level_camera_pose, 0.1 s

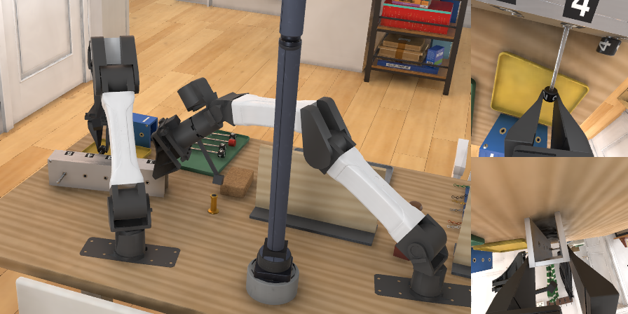R -137 775 1454, -79 60 9, -12 0 -99, 53. L -296 793 1593, 1 100 7, -99 0 13, 19. Camera 1634, 2 45 89, 100 -5 0
R466694613421560509488500401053 L426698648501600507401500513019

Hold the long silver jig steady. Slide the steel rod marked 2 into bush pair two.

R466694613421560509488500401043 L427698654501600507401500513009
